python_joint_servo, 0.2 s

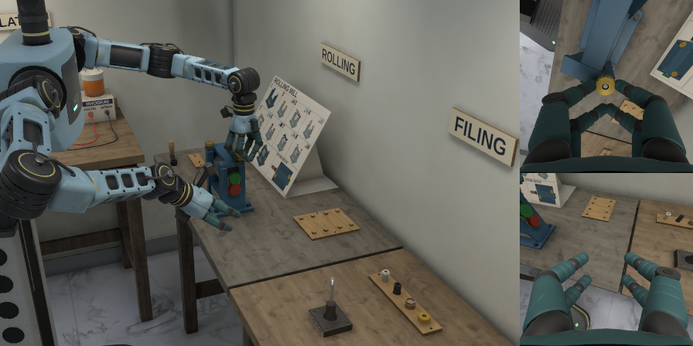R joints 24 82 -56 130 28 -28 135, 462 -217 977, 66 38 -64, 50 -87 0, 47, tips 19 -31 131, 19 32 131, -19 31 131, -19 -31 131. L joints 74 22 -79 73 -106 90 87, 546 95 984, 0 0 -100, 80 60 0, 20, tips 19 17 130, 19 -20 131, -19 -4 127, -19 6 127. Torso joints 789. Base. Camera 386 -1447 1681, 12 89 -44, 99 -13 0
right.servo_j([0.428, 1.428, -0.985, 2.273, 0.483, -0.485, 2.357])
right.gripper.move(0.047)
right.move_thumb(0.019, -0.031, 0.131)
right.move_index(0.019, 0.032, 0.131)
right.move_middle(-0.019, 0.031, 0.131)
right.move_ring(-0.019, -0.031, 0.131)
left.servo_j([1.295, 0.377, -1.377, 1.275, -1.841, 1.579, 1.520])
left.gripper.move(0.020)
left.move_thumb(0.019, 0.017, 0.130)
left.move_index(0.019, -0.020, 0.131)
left.move_middle(-0.019, -0.004, 0.127)
left.move_ring(-0.019, 0.006, 0.127)
torso.move(0.789)
base.move(0.000, 0.000, 0.000)

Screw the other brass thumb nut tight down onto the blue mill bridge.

right.servo_j([0.425, 1.431, -0.984, 2.276, 0.479, -0.483, 2.362])
right.move_thumb(0.019, -0.032, 0.131)
left.servo_j([1.312, 0.394, -1.414, 1.331, -1.816, 1.568, 1.000])
left.gripper.move(0.006)
left.move_thumb(0.019, -0.008, 0.117)
left.move_index(0.019, 0.018, 0.109)
left.move_middle(-0.019, 0.019, 0.110)
left.move_ring(-0.019, -0.018, 0.111)
